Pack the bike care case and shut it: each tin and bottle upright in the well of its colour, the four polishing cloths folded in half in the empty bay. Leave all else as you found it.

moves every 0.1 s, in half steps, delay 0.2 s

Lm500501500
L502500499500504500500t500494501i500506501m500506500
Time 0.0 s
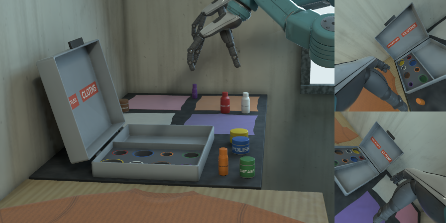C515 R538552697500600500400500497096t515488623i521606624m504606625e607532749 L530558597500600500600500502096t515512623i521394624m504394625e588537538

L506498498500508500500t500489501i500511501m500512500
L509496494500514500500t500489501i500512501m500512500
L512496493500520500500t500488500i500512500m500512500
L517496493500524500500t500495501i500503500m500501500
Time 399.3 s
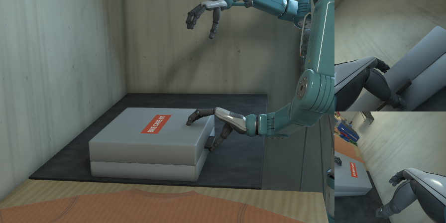C515 R531550727462590477423456453080t515500625i521594626m504595625e632542761 L523614627422561516559579488087t515507624i521405626m504405626e587569554

Li500503500m501502500
Lt500496500i500502500m500501500
Li500501500
Lt500502501i500496500m500496500
L500500500t500507499i500494499m500490500
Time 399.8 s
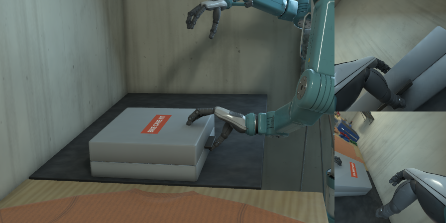C515 R531550727462590477423456453080t515500625i521594626m504595625e632542761 L523614627423561516560579488084t515504624i521405626m505405626e587569554

L500498500t500508499i500493499m500488500
Lt500506498i500492498
Lt500503499m500497499
hold
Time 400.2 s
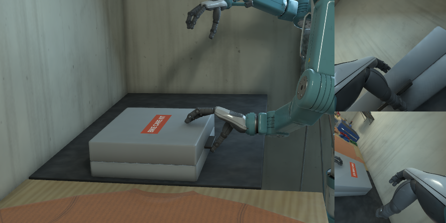C515 R531550727462590477423456453080t515500625i521594626m504595625e632542761 L523614627423562516560579487096t515513623i521397625m504394626e587569553

L502498499t500499501
L506498500
L514498497
L520496496
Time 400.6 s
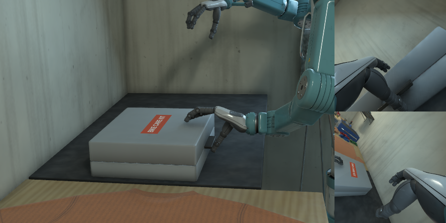C515 R531550727462590477423456453080t515500625i521594626m504595625e632542761 L523614627423562516560579487096t515512623i521394624m504394625e587569553

L526494494
L532494494
L535488490
L537480485
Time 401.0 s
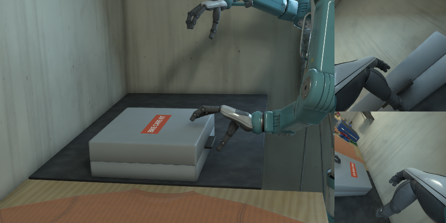C515 R531550727462590477423456453080t515500625i521594626m504595625e632542761 L529613626423562516560579487096t515512623i521394624m504393625e590568551

L536468481500500494500e504478468
L529456475497500488500
L519450473497500486500
L515448473497500486500
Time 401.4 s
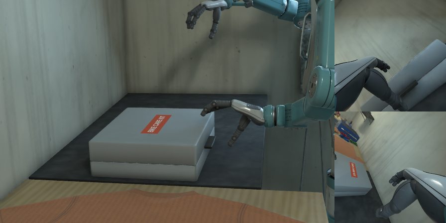C515 R531550727462590477423456453080t515500625i521594626m504595625e632541761 L536606622426565516564576487096t515512623i521394624m504393625e591563544

L512452476497500488500
L512458480498500490500
L509466484499498492500
L506474487500500494500
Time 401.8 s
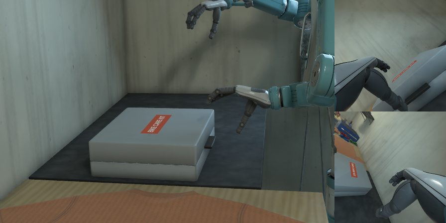C515 R531550727462590477423456453080t515500625i521594626m504595625e632541761 L539596616432572514571569485096t515512623i521394624m504393625e590556536

L505484491499500496500
hold
hold
hold
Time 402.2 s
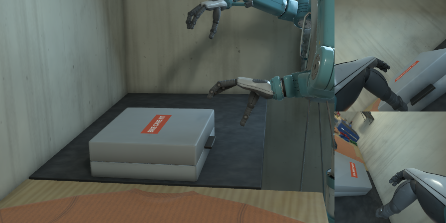C515 R531550726462590477423456453080t515500625i521594626m504595625e632541761 L541592614435575513573566485096t515512623i521394624m504393625e589553533

hold
hold
hold
hold
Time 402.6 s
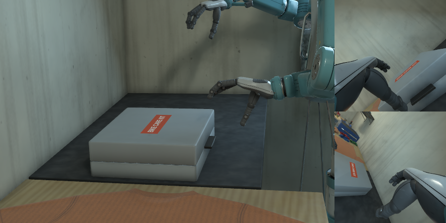C515 R531550727462590477423456453080t515500625i521594626m504595625e632541761 L541593614435575513573567485096t515512623i521394624m504393625e589553534

hold
hold
hold
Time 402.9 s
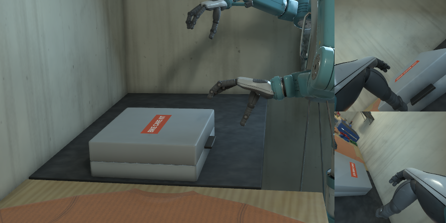C515 R531550727462590477423456453080t515500625i521594626m504595625e632541761 L541593614435575513573567485096t515512623i521394624m504393625e589553534

hold
hold
hold
hold
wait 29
done
